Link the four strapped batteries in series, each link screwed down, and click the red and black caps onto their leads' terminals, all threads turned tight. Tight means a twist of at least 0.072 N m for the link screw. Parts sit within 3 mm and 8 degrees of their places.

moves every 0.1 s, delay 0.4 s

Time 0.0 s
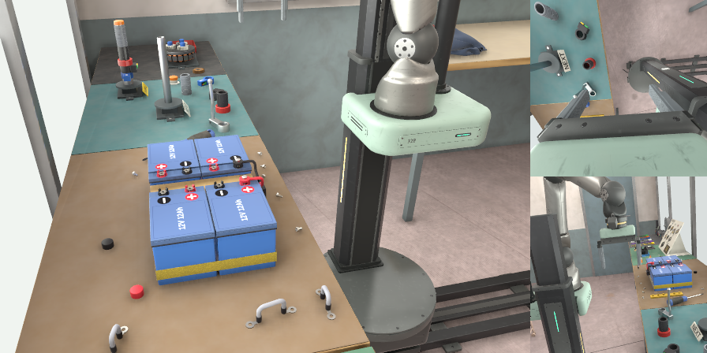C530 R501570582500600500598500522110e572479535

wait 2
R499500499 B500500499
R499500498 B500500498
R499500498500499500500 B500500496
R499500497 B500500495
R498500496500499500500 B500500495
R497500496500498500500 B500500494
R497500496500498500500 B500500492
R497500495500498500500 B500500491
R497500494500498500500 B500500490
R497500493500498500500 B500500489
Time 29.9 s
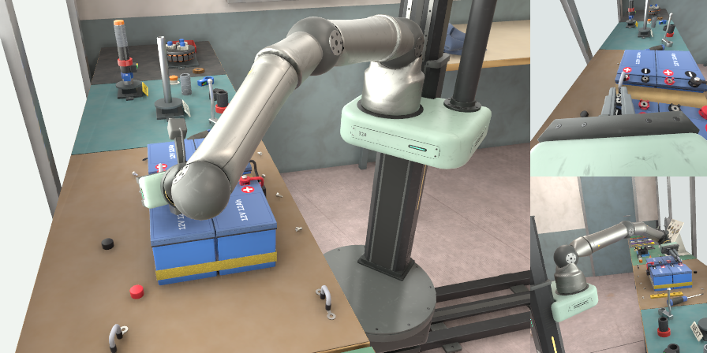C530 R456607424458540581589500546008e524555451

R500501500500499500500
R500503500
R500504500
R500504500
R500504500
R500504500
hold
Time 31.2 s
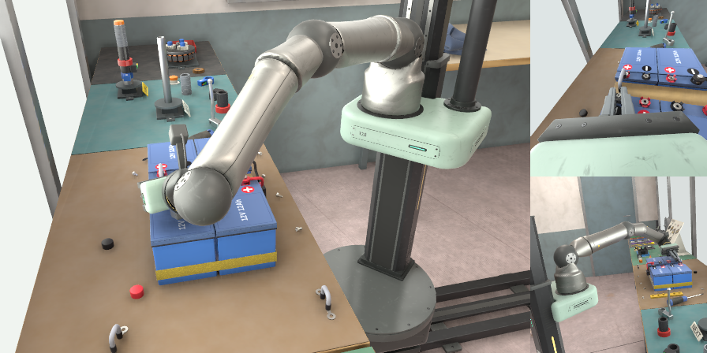C530 R456609424457540581588500547008e524556451

hold
R500500500500500500506
hold
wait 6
R500496500
R501489500
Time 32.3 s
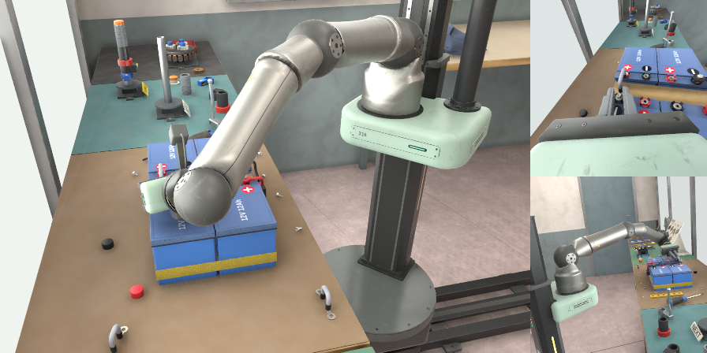C530 R456609424457540581588500547014e524555451

R501476501499501500500
R502467504496503503500
R508472517485510515500e504448516
R515484530474517526500
R519495537469523530500
R520504536469527530500
R520507536469530529500
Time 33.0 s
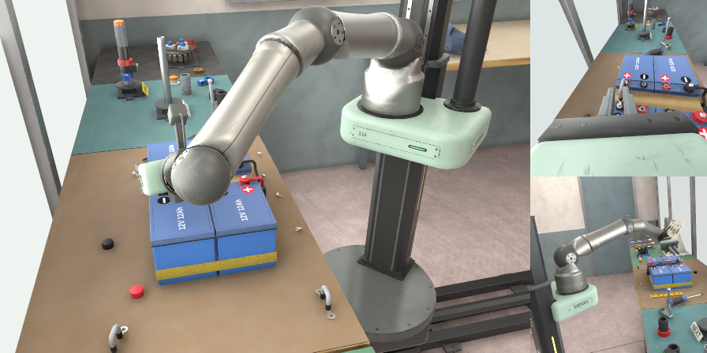C530 R456601425457541581589502546014e524548453

R520506536469531528500
R520506536470533527500
R521507536471535525500
R521506536472537523500
R520506536473539522500
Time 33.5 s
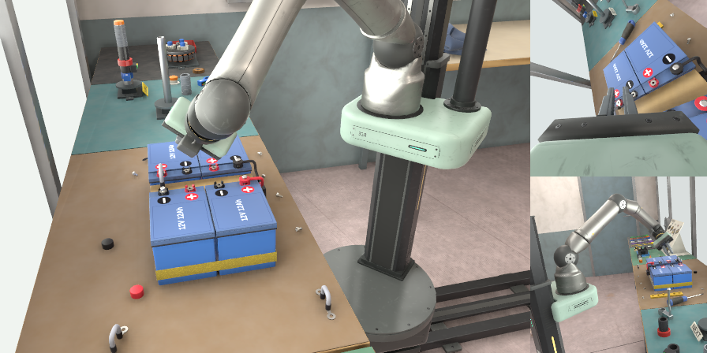C530 R465596441462558572581558496014e528515469

R520506536475540520500e518474530
R520505535475542519500e518476530
R520505535476543517500e520479529
R521505535477544514503
R521505537479545512500
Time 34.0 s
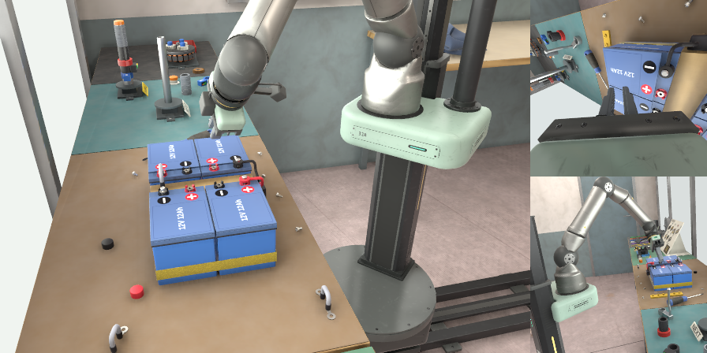C530 R476600462471577556519562424014e539496485

R521508537480543509500
R520520535483533504500
R519533534486520499500
R516542528490509497500
R513544521493502497500
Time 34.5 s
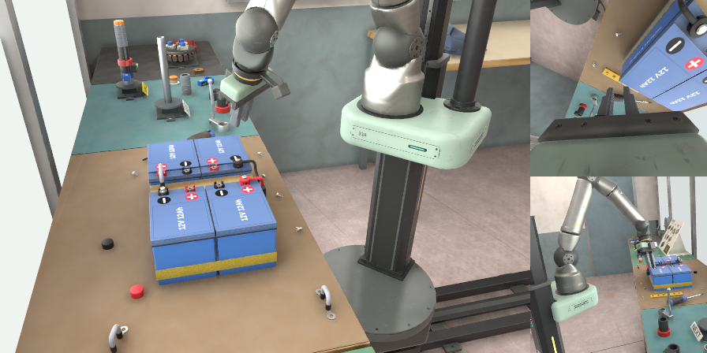C530 R489603484482592535429513430017e550485501

R508536513495500497500
R504525508
R502516504
R501509500
R500505500
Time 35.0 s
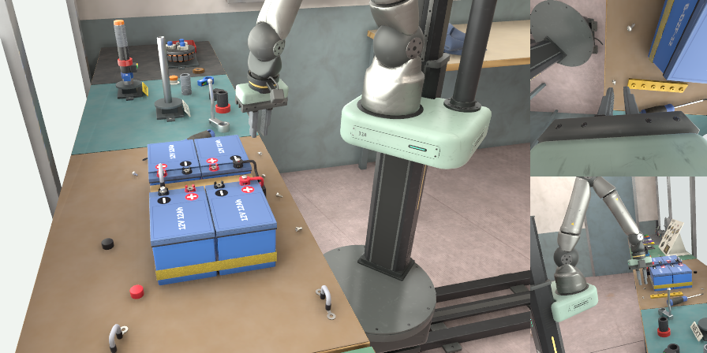C530 R499621500492598517409499458017e546485507

R499503500
hold
R500500500
hold
hold
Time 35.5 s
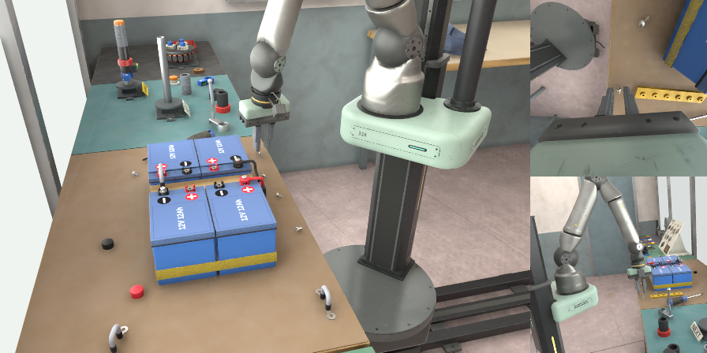C530 R500630502493599515409500458017e539489504

hold
R500505500499500500500
R500509501
R500510501
R500508500
R500505500
R500503500
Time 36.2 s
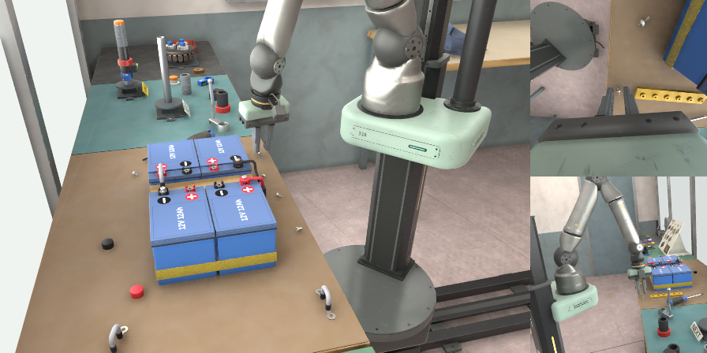C530 R500631502493599514409500458017e538490504

hold
hold
R500501500500500499494
hold
R499501500500500500496
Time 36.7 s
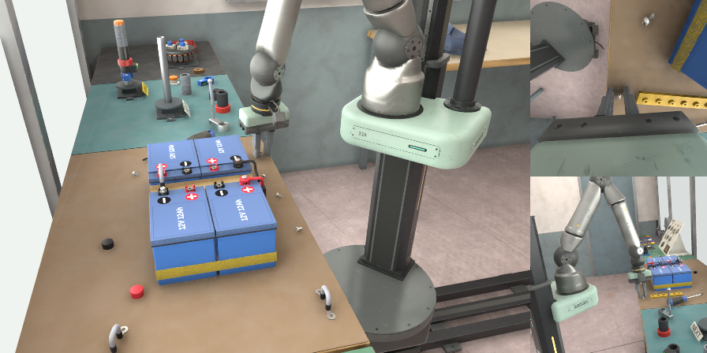C530 R500635503493599514409499458017e535492501

hold
R500500500500500500497
hold
hold
hold
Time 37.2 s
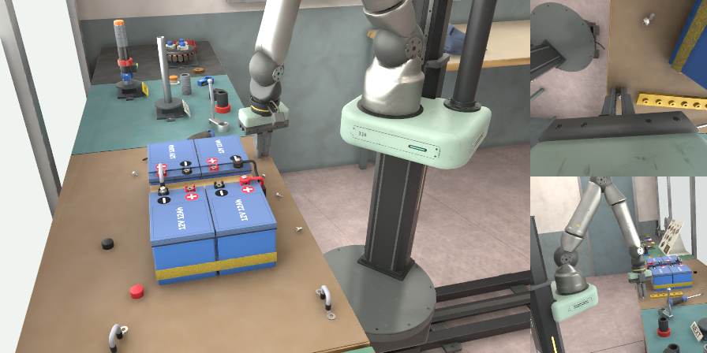C530 R500635502494599514409500458008e535492502

R500494500
R499486499
R496474495497500500500
R492464489493501499500
R487456482489502497500
R481454474485503496500
R475461464480503494500e502497527
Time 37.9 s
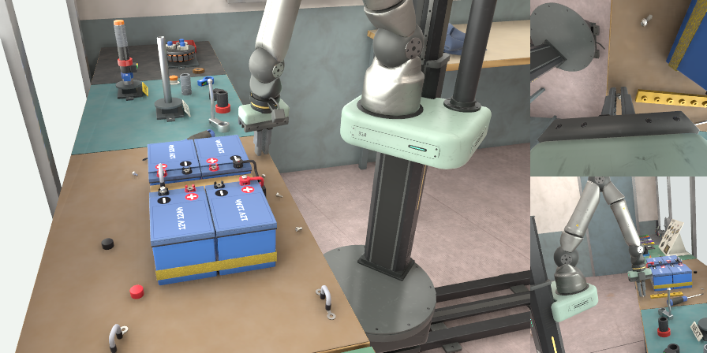C530 R500632502494599514409500458008e537490504

R469472456476504492500
R464482451472505491500
R464488449471505491500
R463489449471505490500
R462489448470504490500e449536525
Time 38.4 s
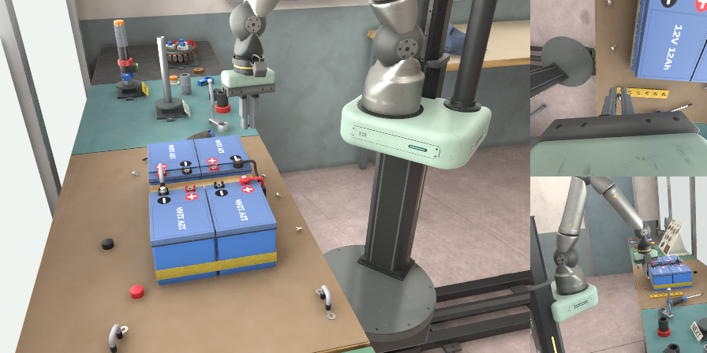C530 R491610490500599490407496462008e546483520

R462489449470504489500e448543525
R463490451471504489500e449549520
R464495452472502490500
R467501458475501492500
R479513472483501494500
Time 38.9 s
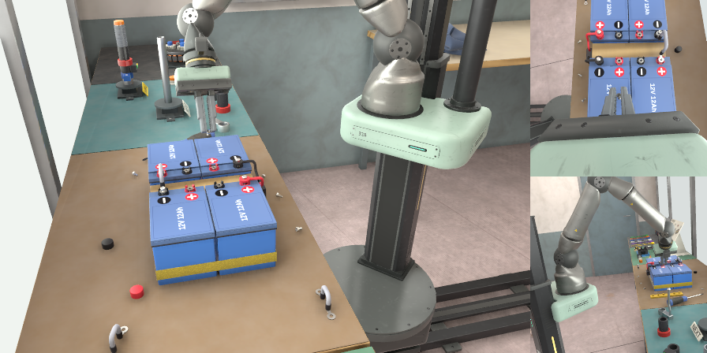C530 R471601462513579440404495473008e524496531

R492521487492501497500
R498519495
R499514499
R501509500500500500500
R501505500
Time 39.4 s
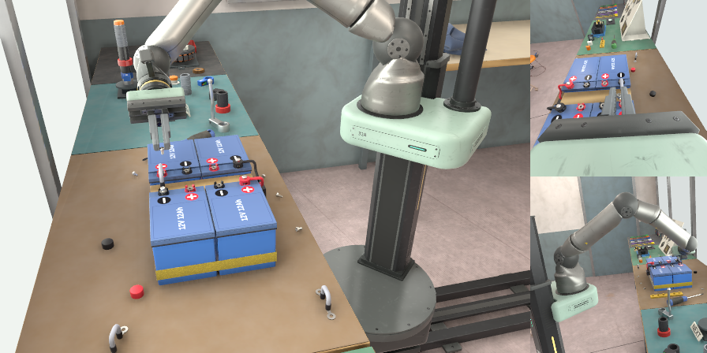C530 R453599440521542411403500477008e501523537

hold
hold
hold
hold
hold
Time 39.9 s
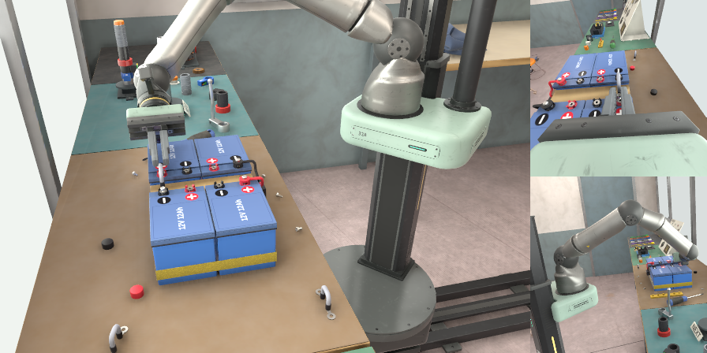C530 R453605439520539410403500478008e498528537

R500501500
R499502500
R499502500
hold
hold
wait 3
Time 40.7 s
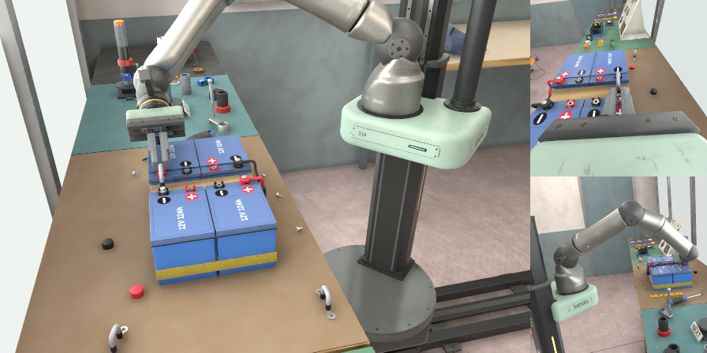C530 R453606439521539410403500478008e497529537

hold
R500501499
hold
R500501499
hold
hold
hold
R500500501499499500500
R500499501
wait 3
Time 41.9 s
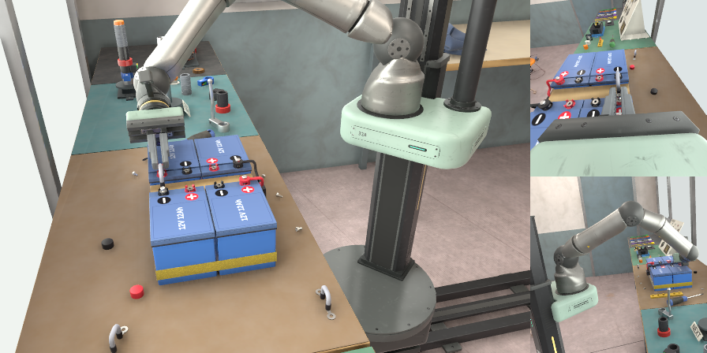C530 R453607439520539410403500478008e497529537

R500501500501501501500
hold
R500502500
R500504500
R500504500
R500504500
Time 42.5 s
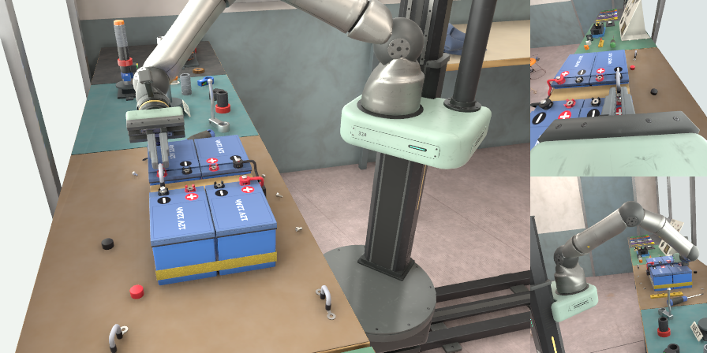C530 R453607439521539410403499477008e497529537

R500504500
hold
hold
hold
hold
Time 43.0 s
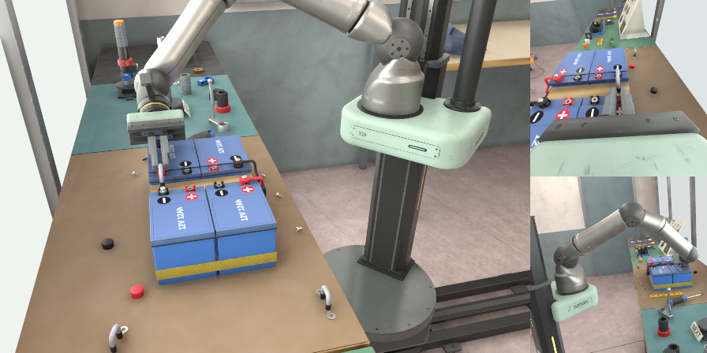C530 R453608439520539410403499478008e497530537

R500500500500500500500
hold
hold
hold
R500500500500500500506
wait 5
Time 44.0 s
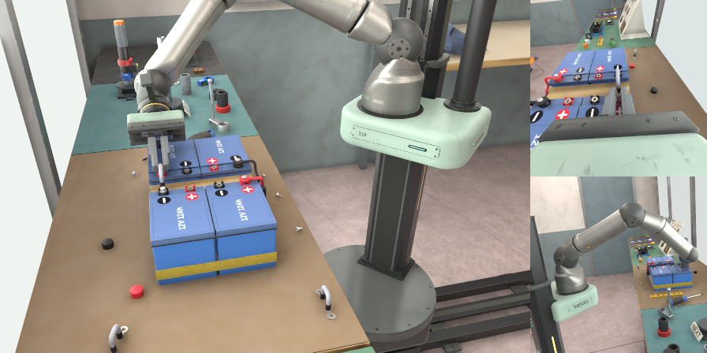C530 R453608439520539410403499478014e497530537

R500496500
R500489499
R502476498501501500500
R506467495503500500500
R519472484509500502500
R532484472514500503503
R540495465517500504500
R541504465518500505500
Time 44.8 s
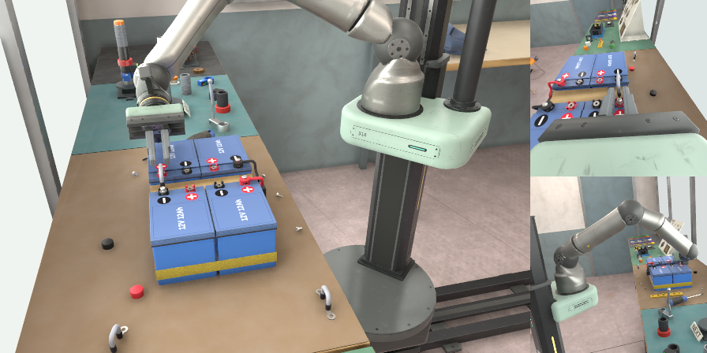C530 R453605439520539410402499478014e499526537

R541508464519500505500
R541509465519500504503
R541509465519500504500
R541509466519500505500
R542509465519500505500
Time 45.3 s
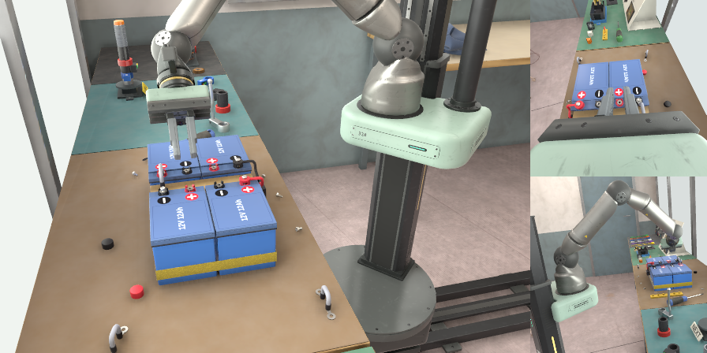C530 R467595426518559422402500478017e513506520

R542508465519500505503
R542509465518500504500e534504452
R542512466518500504500e531511453
R539520468518500504500
R538527469517500504500
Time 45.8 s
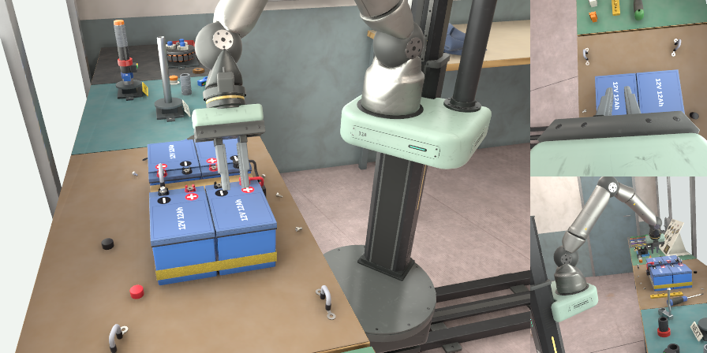C530 R493601404511587451403500477020e531498492

R534531472515500504500
R531531475513500504503
R524526481510500502500
R515520488506500501500
R506513495503500501500
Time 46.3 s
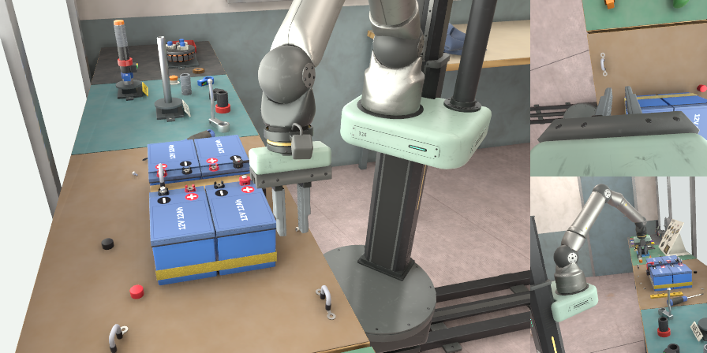C530 R514610386504599483403500477023e548506465

R503509498
R501505500
R500503500
hold
hold
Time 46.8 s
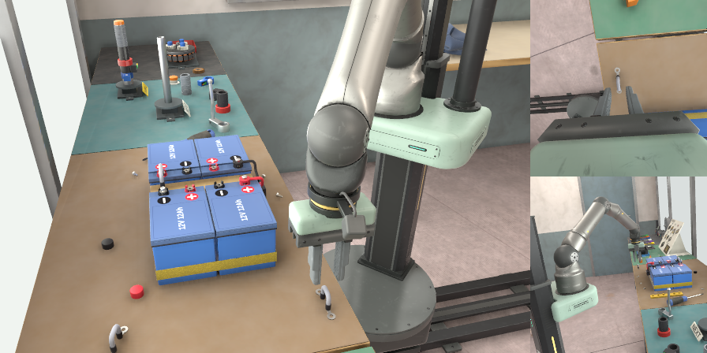C530 R525623377500600500403500477026e555519450

hold
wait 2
R499506501
R498512501500501500500
R498515500
R500513500
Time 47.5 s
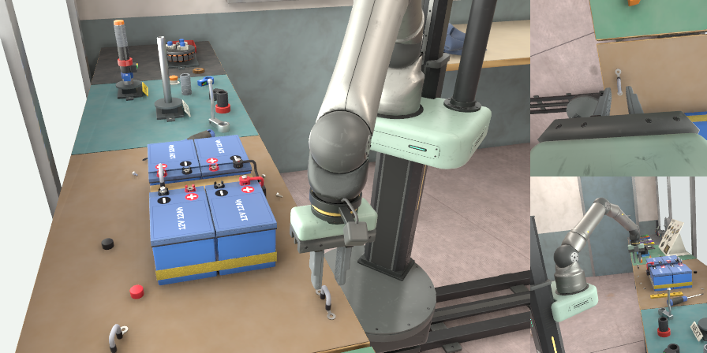C530 R525624377500600500403500477026e555520449

R500508500
hold
hold
R500499500500500500474
hold
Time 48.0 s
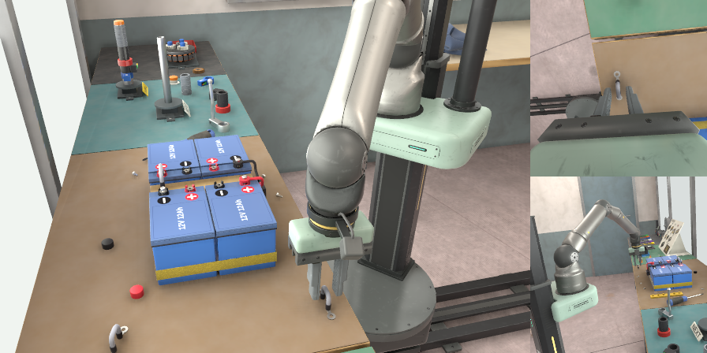C530 R525630377500600500403500478026e555522448

hold
hold
hold
hold
R500494500
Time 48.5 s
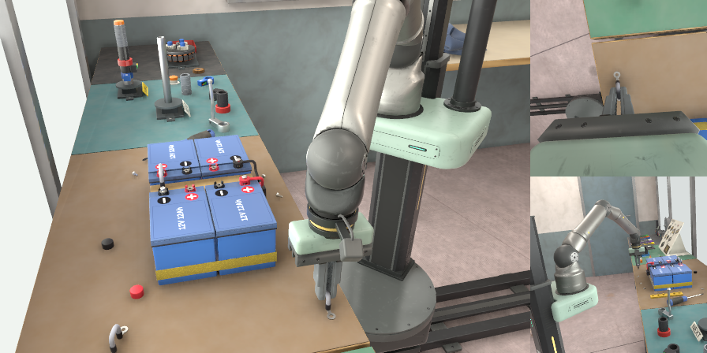C530 R525631377500600500403500478006e555523447

R499486502500498500500
R493474507500493500500
R487464513500487500500
R481455519501480500500e487474526
R476453523501475500500e484474529
R469462530500469499500
R465474536500463499500
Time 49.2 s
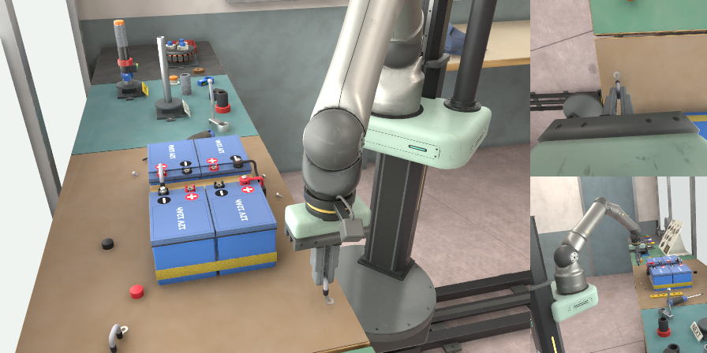C530 R523624379500600500404500473006e554519450

R459485540501458500500
R457493541501455500500
R457497541500455500500
R457498542500456500500
R458497542501461500500
